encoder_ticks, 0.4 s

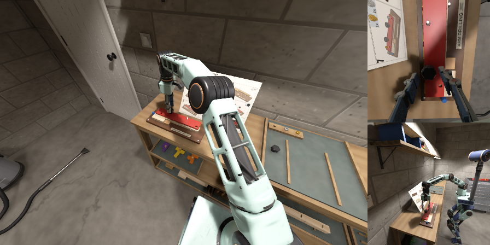R joints -44 57 13 45 -11 79 130, 470 503 102, 0 0 -100, -97 -24 0, 51. Torso joints 325. Base. Camera -9 171 608, 59 29 -75, 45 -89 0
1551,2697,2200,2561,1919,2947,3523,51,325,0,0,2048

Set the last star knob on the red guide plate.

1660,2543,2246,2782,1907,2892,3247,51,325,0,0,2048
